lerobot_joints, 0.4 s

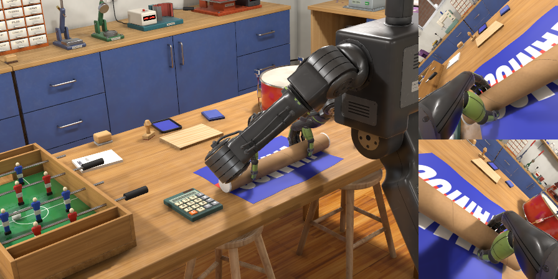R joints 34 33 -67 109 9 -75 67, 444 -96 34, 2 1 -100, 100 4 2, 50, tips 15 12 125, 21 77 125, 4 77 125, -12 77 121, -27 76 109. L joints 33 42 -66 113 10 -75 71, 441 155 40, 3 1 -100, -100 -5 -3, 51, tips 15 -11 124, 21 -77 125, 4 -78 125, -12 -78 121, -27 -74 109. Torso joints 457. Base. Camera -843 1207 851, 75 -54 -39, -60 -79 -6
{"right_j1.pos": 33.7, "right_j2.pos": 33.2, "right_j3.pos": -67.0, "right_j4.pos": 109.4, "right_j5.pos": 8.8, "right_j6.pos": -75.2, "right_j7.pos": 67.2, "right_grip.pos": 52, "right_thumb_x.pos": 15.5, "right_thumb_y.pos": 11.9, "right_thumb_z.pos": 124.7, "right_index_x.pos": 20.8, "right_index_y.pos": 76.8, "right_index_z.pos": 125.5, "right_middle_x.pos": 4.0, "right_middle_y.pos": 76.7, "right_middle_z.pos": 125.4, "right_ring_x.pos": -12.5, "right_ring_y.pos": 77.4, "right_ring_z.pos": 121.3, "right_little_x.pos": -27.4, "right_little_y.pos": 75.5, "right_little_z.pos": 109.4, "left_j1.pos": 33.1, "left_j2.pos": 41.8, "left_j3.pos": -66.0, "left_j4.pos": 113.5, "left_j5.pos": 10.1, "left_j6.pos": -74.6, "left_j7.pos": 70.8, "left_grip.pos": 53, "left_thumb_x.pos": 15.2, "left_thumb_y.pos": -11.2, "left_thumb_z.pos": 124.4, "left_index_x.pos": 21.1, "left_index_y.pos": -76.9, "left_index_z.pos": 125.3, "left_middle_x.pos": 4.4, "left_middle_y.pos": -78.0, "left_middle_z.pos": 125.5, "left_ring_x.pos": -12.5, "left_ring_y.pos": -77.8, "left_ring_z.pos": 121.4, "left_little_x.pos": -27.5, "left_little_y.pos": -73.7, "left_little_z.pos": 109.4, "t1.pos": 456.8, "forward.pos": 0.0, "left.pos": 0.0, "turn_left.pos": 0.0}

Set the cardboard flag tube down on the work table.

{"right_j1.pos": 32.7, "right_j2.pos": 32.8, "right_j3.pos": -67.4, "right_j4.pos": 107.2, "right_j5.pos": 7.5, "right_j6.pos": -73.2, "right_j7.pos": 67.5, "right_grip.pos": 70, "right_thumb_x.pos": 15.6, "right_thumb_y.pos": 3.1, "right_thumb_z.pos": 124.7, "right_index_x.pos": 21.0, "right_index_y.pos": 88.6, "right_index_z.pos": 125.5, "right_middle_x.pos": 4.0, "right_middle_y.pos": 89.3, "right_middle_z.pos": 125.5, "right_ring_x.pos": -12.5, "right_ring_y.pos": 87.7, "right_ring_z.pos": 121.3, "right_little_x.pos": -27.4, "right_little_y.pos": 89.1, "right_little_z.pos": 109.4, "left_j1.pos": 31.7, "left_j2.pos": 41.0, "left_j3.pos": -66.4, "left_j4.pos": 110.8, "left_j5.pos": 8.2, "left_j6.pos": -72.5, "left_j7.pos": 71.5, "left_grip.pos": 71, "left_thumb_x.pos": 15.3, "left_thumb_y.pos": -2.9, "left_thumb_z.pos": 124.4, "left_index_x.pos": 21.2, "left_index_y.pos": -88.5, "left_index_z.pos": 125.4, "left_middle_x.pos": 4.4, "left_middle_y.pos": -88.4, "left_middle_z.pos": 125.5, "left_ring_x.pos": -12.5, "left_ring_y.pos": -88.0, "left_ring_z.pos": 121.4, "left_little_x.pos": -27.5, "left_little_y.pos": -87.2, "left_little_z.pos": 109.5, "t1.pos": 456.7, "forward.pos": 0.1, "left.pos": 0.0, "turn_left.pos": 0.0}
